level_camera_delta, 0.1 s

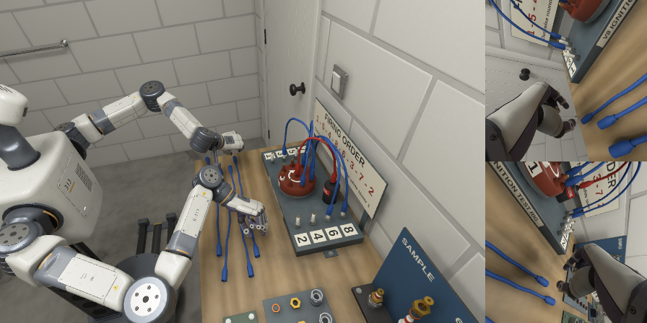R -26 679 425, 13 85 -51, 99 -10 8, 14, tips 15 27 125, 15 67 125, 7 43 74, -10 40 66, -22 40 59. L -100 682 822, -7 84 54, -96 9 -26, 14, tips 15 -27 124, 15 -67 126, 6 -44 74, -10 -41 65, -21 -40 59. Base. Camera 1580, -7 67 74, 100 10 0

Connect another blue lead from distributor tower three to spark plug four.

R493518498481494506501t500500500i500500500m500500500r500500500l500500500 L496515505514507511499t500501500i500500500m500500500r500500500l500500500 B500500500
